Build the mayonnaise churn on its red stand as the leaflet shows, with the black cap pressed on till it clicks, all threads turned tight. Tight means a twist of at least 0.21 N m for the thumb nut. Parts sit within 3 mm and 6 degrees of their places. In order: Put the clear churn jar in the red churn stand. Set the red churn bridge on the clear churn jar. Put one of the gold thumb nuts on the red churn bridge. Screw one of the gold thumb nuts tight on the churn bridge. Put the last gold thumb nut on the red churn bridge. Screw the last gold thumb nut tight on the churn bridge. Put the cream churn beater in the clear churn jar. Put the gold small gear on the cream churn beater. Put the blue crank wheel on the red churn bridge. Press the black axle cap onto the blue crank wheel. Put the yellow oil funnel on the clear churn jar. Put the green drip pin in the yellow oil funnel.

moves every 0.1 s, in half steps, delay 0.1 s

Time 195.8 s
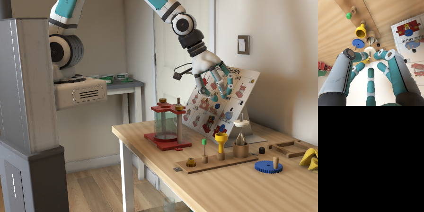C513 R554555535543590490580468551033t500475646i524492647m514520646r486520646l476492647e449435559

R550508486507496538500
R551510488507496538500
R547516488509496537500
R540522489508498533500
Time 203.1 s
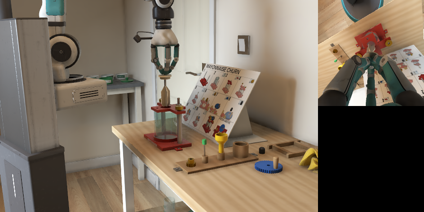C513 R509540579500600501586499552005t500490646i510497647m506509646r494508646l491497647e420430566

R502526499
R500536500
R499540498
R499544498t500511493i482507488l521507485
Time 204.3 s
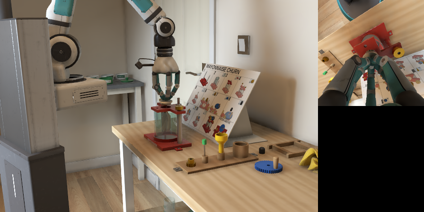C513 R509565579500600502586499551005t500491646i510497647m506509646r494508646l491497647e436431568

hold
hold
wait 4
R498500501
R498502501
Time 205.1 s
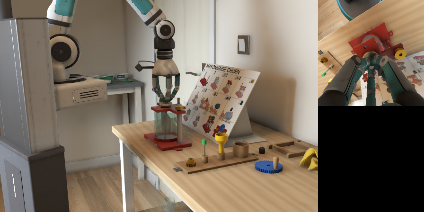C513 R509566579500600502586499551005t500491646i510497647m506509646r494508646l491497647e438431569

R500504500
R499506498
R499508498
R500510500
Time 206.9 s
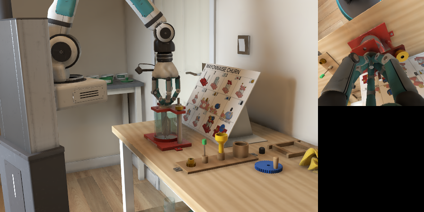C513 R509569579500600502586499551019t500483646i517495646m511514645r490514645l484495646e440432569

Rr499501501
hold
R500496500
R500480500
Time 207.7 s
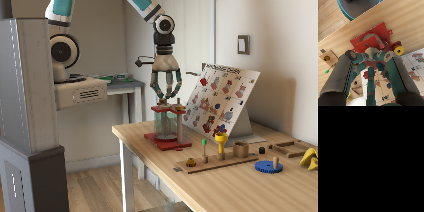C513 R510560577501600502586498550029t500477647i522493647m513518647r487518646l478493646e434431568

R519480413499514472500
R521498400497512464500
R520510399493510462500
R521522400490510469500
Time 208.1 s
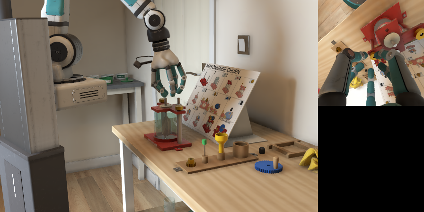C513 R514557559522597500588480543037t500473647i525492647m516521647r484521647l475492647e424430566

R524528401487508480500
R525536403488504491500
R526542404491502501500
R525550407496500512500
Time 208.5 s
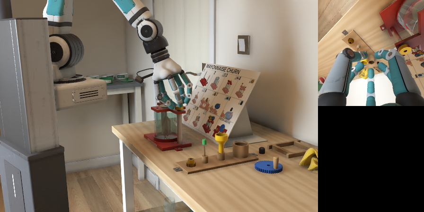C513 R520564536533594491587473541037t500473647i525492647m516521647r484521647l475492647e434431562

R526556412497498523500
R523564418503498531500
R521572426508498535500
R517580443510496531500
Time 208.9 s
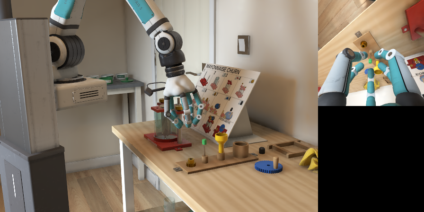C513 R524578518513599495590490542037t500473647i525492647m516521647r484521647l475492647e456439550

R513580459510494524500
R505564478507494515500
R501544490501496506500
R499522498
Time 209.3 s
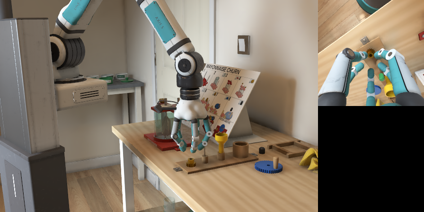C513 R526592512500600500589500546037t500473647i525492647m516521647r484521647l475492647e470449541

R498506501500500500500
hold
hold
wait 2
R498496504
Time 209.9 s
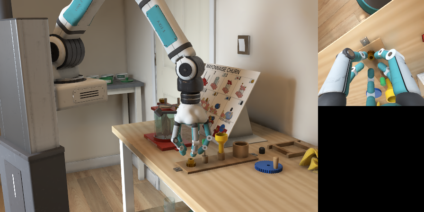C513 R526593512500600500589500546037t500473647i525492647m516521647r484521647l475492647e471450540

hold
hold
hold
R498508501
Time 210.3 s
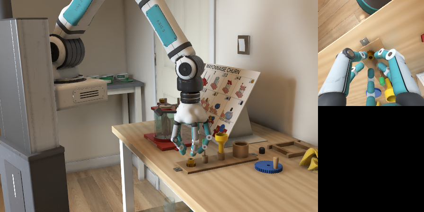C513 R526593513500600500589500546037t500473647i525492647m516521647r484521647l475492647e470450541

R499518503
R501526502
R500528500t500502500i497501500m499499500r501499500l501500500
R498526501t500505500i494502500m497496500r503496500l505502500
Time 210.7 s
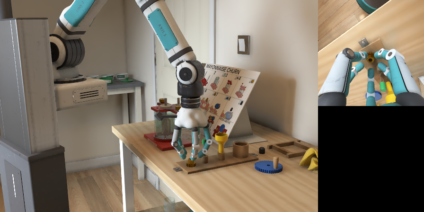C513 R526597513500600500589500546037t500473647i525492647m516521647r484521647l475492647e472452540

R498518501t500508500i491503499m495493500r505493500l508503500
R498508501t500510500i489503499m493491500r507491500l510503500
Rt500511500i494502500m493491500r507491500l511503500
Rt500505500i495502500m496495500r504495500l506502500
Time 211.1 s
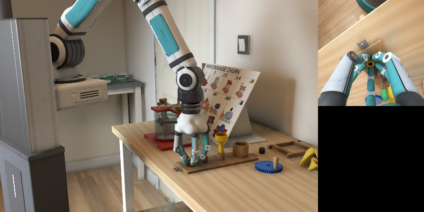C513 R526601513500600500589500546017t500484647i516495647m510513648r490514648l484495647e475454538

Ri497501498m498498498r502497498l502501498
Rt500506495i490503494m494492493r506491493l509503494
Rt500511493i484505490m490487490r509486490l515505490
Rt500514491i482505488m489484488r511483487l519506488
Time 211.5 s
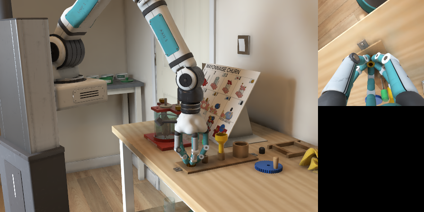C513 R526601513500600500589500546015t500485647i514496646m509512646r491513647l485495647e475454538

Rt500513492i482505489m489485489r511484488l518506489
R498494501t500513493
R498480501
R498458501500498500500
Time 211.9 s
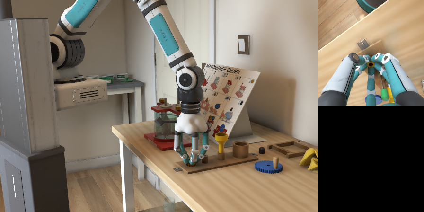C513 R526600513500600500589500546014t500485646i514496646m509512646r491513647l485495646e474453539

R497432507500496500500
R495412515500492500500
R490404530500486500500
R485408544500480500500
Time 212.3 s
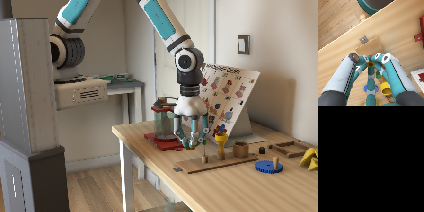C513 R525583516500600500586500551014t500485646i514496646m509512646r491513647l485495646e464444545

R483416560500476500500
R481424573500472500500
R479434581500468500500
R477442585501466502500
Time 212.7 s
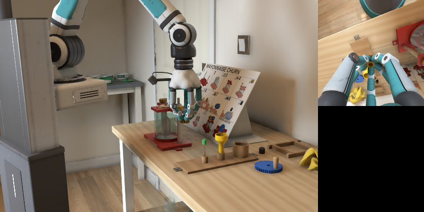C513 R521566531501600500574500568014t500485646i514496646m509512646r491513647l485495646e450435556

R475450590501464502500
R475456593501460502500
R476462595500458500500
R475468597502458499500
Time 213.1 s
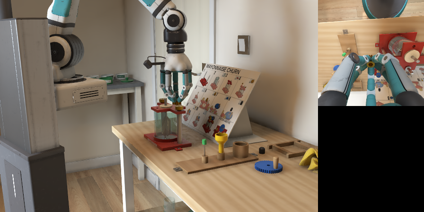C513 R517558548500600499555501584014t500485646i514496646m509512646r491513647l485495646e440432562

R473478598503458501500
R473486598501458502500i482504489m490485489r510484488l517507489
R476498595501460502500
R478512586503464501500
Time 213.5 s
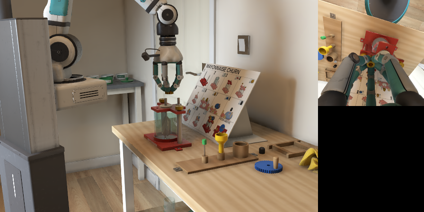C513 R511553569500600499526501596014t500485646i514496646m509512646r491513647l485495646e430430566

R486524558503474501500
R493530527502486499500
R498520508
hold
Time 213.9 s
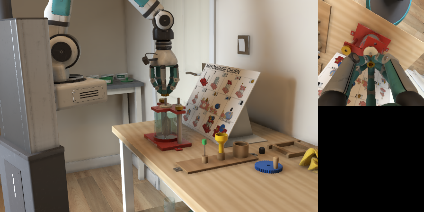C513 R508559580500600500510500599014t500485646i514496646m509512646r491513646l485495646e431430568

R502500499
Ri482503489m490485490r509483489
hold
R501502497
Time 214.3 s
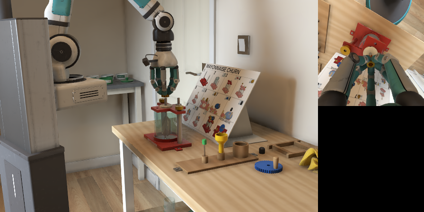C513 R509559580500600500511500599014t500485646i514495646m509511646r491512647l485495646e432430568

R501504497
R501504497
hold
hold
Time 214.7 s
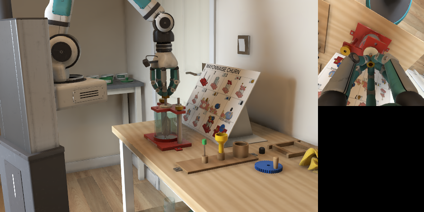C513 R509560580501600500511500599014t500485646i514495646m509511647r491512647l485495646e433430568

R499502498
R499506498
R499510498
R499510498
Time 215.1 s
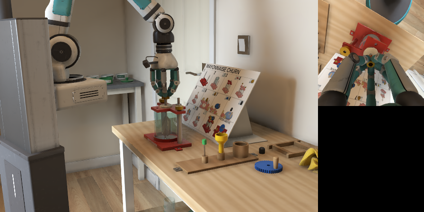C513 R509561580501600500511500599014t500485646i514495646m509511647r491512647l485495646e434431568

R499510498
R500510500
R500510500
R499510498
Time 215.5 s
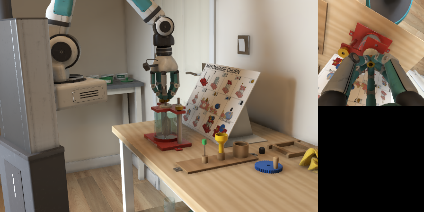C513 R509564580501600500511500599014t500485646i514495646m509511647r491512647l485495646e436431569

R499510498
R499510498
R499510498
R499510498
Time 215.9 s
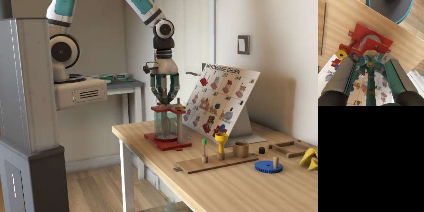C513 R509566580501600500511500599014t500485646i514495646m509511647r491512647l485495646e437431569

R500508500
R500504500t500514492i482504489r508483489
hold
R499502498
hold
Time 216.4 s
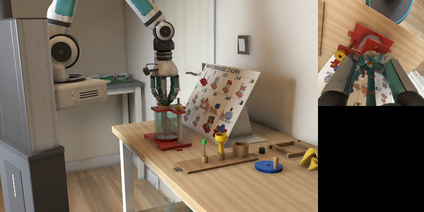C513 R509567580501600500511500599014t500485647i514495646m509511646r491512647l485495646e439431569

Rt500511494i486503492m493489492r506487492l513505492
Rt500504498i495501498m497496498r502495498l505502498
R500498500t500499500i501500500m500501500r500501500l499500500
hold
Rt500499500m500501500r500501500
Ri501500499m501500499r499500499l499500499
Rt500497499i503499499m502502499r498502499l497499499
Rt500493499i507497499m505506499r496505499l493498499
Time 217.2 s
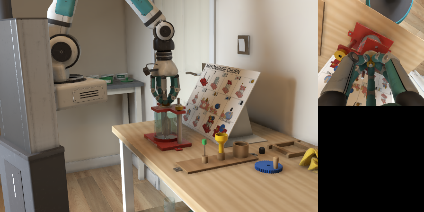C513 R509567580501600500511500599019t500482647i516495646m510513647r490514647l483494646e439432569

Ri507497500m505507500r496506500l493498500
Ri505498501m503505501l496499501
hold
R499500498
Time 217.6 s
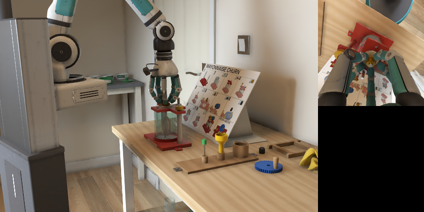C513 R509567580501600500511500599033t500476646i523492646m515520647r486520646l476492647e439431569

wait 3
R501500497
R500500496
hold
hold
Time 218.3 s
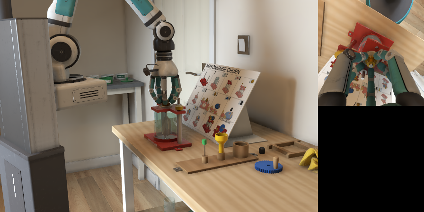C513 R509567579501600500511500599033t500475646i523492646m515520647r486520646l477492647e439432569

hold
R500478500
R502460496t500498501i502500500m501502500r499502500l498499500
R516452483502504499500t500494501i506499500m503505500r496504500l495498500
R533460466501510495500t500491500i509498500m505507500r495507500l492497500
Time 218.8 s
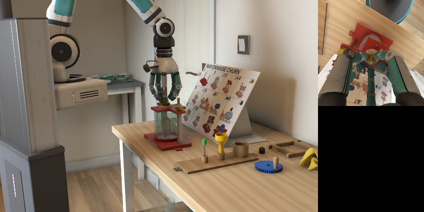C513 R509562579501600500511500599035t500474647i524492646m515521647r485521646l476492647e434431568

R555476445501516486500t500489500i510497500m506509500r493508500l490497500
R569492429501518478500t500489500i511496500m507509500r493509500l489496500
R576504425499518472500t500489500i511496500m507510500r493510500l488496500
R576512425499516468500t500489500i511496500m507510500r493510500l488496500
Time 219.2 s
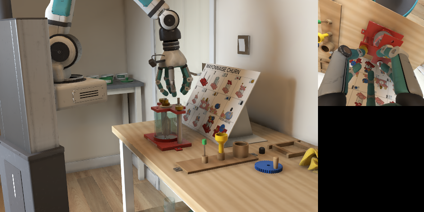C513 R522558567512599501522497597060t500461647i536489646m522531647r478530646l464488647e437431566

R576518425497514469500t500489500i511496500m507510500r493510500l489497500
R577520422494514471500t500489500i511496500m507509500r493509500l489497500
R576524425494512478500t500492500i509497500m506507500r495507500l491497500
R577526427496510486500
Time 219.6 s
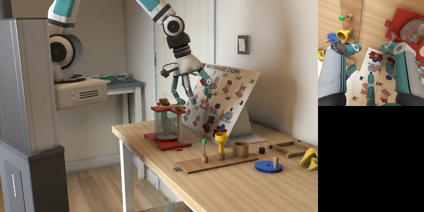C513 R539562550533594496531493595088t500447647i549484647m530542647r469542646l451484647e447434562

R577530427498510492500
R577532427497508499500
R576536428499506505500
R576538428501506513500
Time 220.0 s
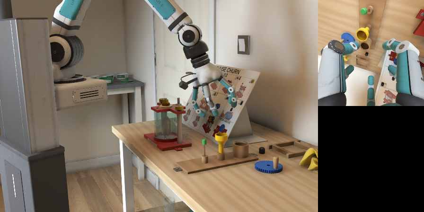C513 R554567537535593493536493593095t500445647i553483647m533545647r468544646l447483647e459439557

R576540428504506521500
R575542431504504526500
R567544438505504527500
R562544444507504526500
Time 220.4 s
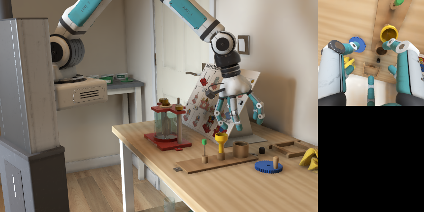C513 R572578520518598495541497591095t500445647i553483647m533545647r468545646l447483647e484459546

R555548448506504522500
R549554454505502516500
R538554463505502511500
R523546476501500506500
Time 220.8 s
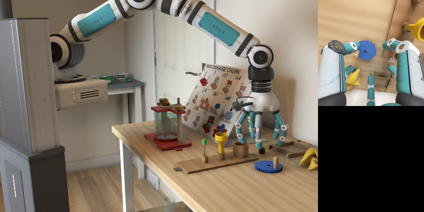C513 R583590509502600499543500590095t500445647i553483647m533545647r468545646l447483647e497483539

R510532489
R503514498499500498500
hold
R498496501
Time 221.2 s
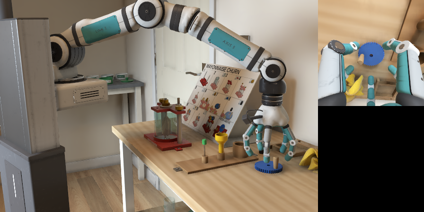C513 R585596507500600500543500590095t500445647i553483647m533545647r468545646l447483647e499489538

hold
R498502501
R496512500
R494524501
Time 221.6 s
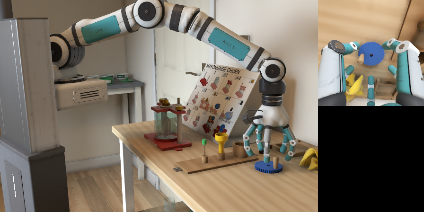C513 R585596507500600500543500590095t500445647i553483647m533545647r468545646l447483647e499489538

R497532502
R497534502t500503500i497501500m498498500r502498500l503501500
R496528500t500507500i494502500m496495500r504495500l506502500
R497516499t500510500i491503500m494492500r506492500l509503500
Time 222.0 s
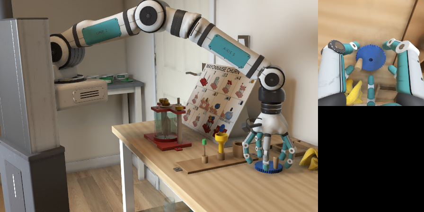C513 R585604507500600500543500590092t500446647i552483647m532544647r468544646l448483647e500493538

Rt500511500i489504500m493491500r507491500l511504500
R498500501t500502500i498501500m499498500r501499500l502501500
Rt500506498i492503498m494492498r505493498l509503498
Rt500513496i484505495m489486495r511485495l516505495
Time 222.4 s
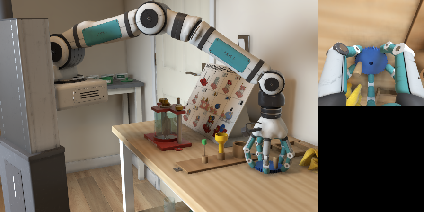C513 R585605507500600500543500590075t500455646i543486646m527537647r473537646l457486646e500494538

Rt500518494i477507492m485481492r514480492l523507492
Rt500516495l521507493
Ri479507493
hold
Rr514481493
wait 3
R496496500
hold
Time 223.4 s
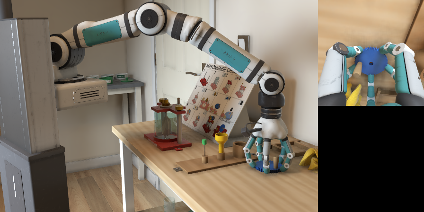C513 R585605507500600500543500590073t500456646i542486646m526536646r474536646l458486646e500494538

hold
hold
R497476502
R493454504500502500500
R487430513500504500500
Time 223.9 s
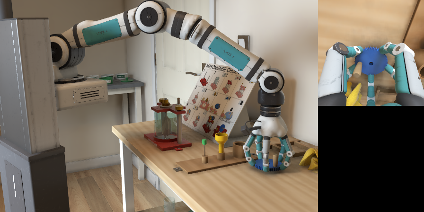C513 R585601508500600500544500590073t500456646i542486646m526536646r474536646l458486646e499490538

R478416525500506500500
R466410540500508500500
R456416550500508500500
R448426560500508500500
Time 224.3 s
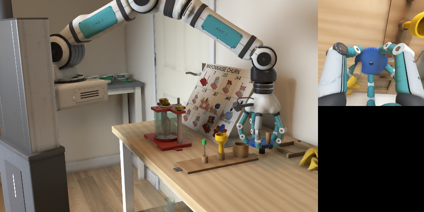C513 R579586514500600500548500588073t500456646i542486646m526536646r474536646l458486646e495477541

R443434568501508502500
R440440570501510502500
R439446573501508502500
R435452575501508502500
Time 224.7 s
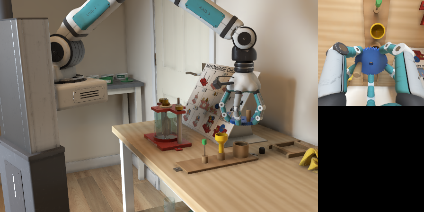C513 R568572528500600499554500584073t500456646i542486646m526536646r474536646l458486646e484459549

R435458577501508502500
R433462578500508500500
R431464580500506500500
R431468580503504501500
